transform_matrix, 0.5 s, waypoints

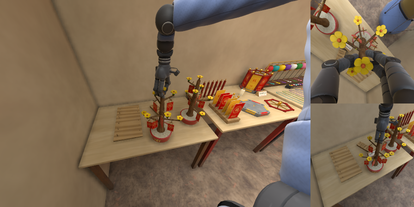R 658 -179 395, 0 0 -100, -68 73 0, 14, tips 0 -20 176, 15 17 178, -15 15 178. Base. Head -12 37. Camera 141 -23 726, 78 -17 -60, -21 -98 0
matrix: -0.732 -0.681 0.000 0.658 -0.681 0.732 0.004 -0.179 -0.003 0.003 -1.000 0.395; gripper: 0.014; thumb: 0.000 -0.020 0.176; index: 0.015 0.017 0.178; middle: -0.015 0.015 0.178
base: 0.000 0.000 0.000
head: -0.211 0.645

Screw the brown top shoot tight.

matrix: -0.977 0.213 0.001 0.656 0.213 0.977 0.004 -0.181 0.000 0.004 -1.000 0.395; gripper: 0.000; thumb: 0.000 -0.011 0.173; index: 0.015 0.011 0.176; middle: -0.015 0.008 0.176
head: -0.209 0.645
